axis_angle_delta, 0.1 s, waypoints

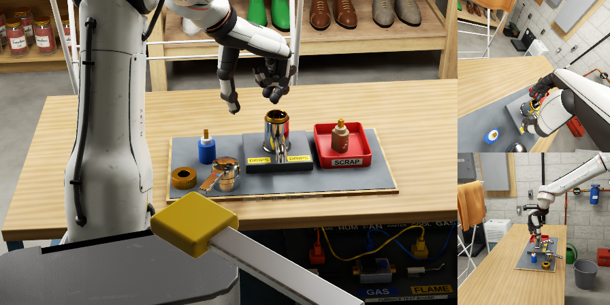R 607 -322 149, 0 0 -100, 32 -95 0, 63, tips 21 24 177, 34 109 178, 9 108 178, -14 57 94, -31 55 84. Camera -642 7 858, 82 -18 -54, -24 -97 -3

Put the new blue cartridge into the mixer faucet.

position: 1.1 6.7 -0.2; rotation: 0.00 0.01 -1.00 29.1; gripper: 6.3; thumb: 0.0 -0.1 0.0; middle: 0.0 0.0 0.0; ring: 0.0 0.0 0.0; little: 0.1 0.0 0.0
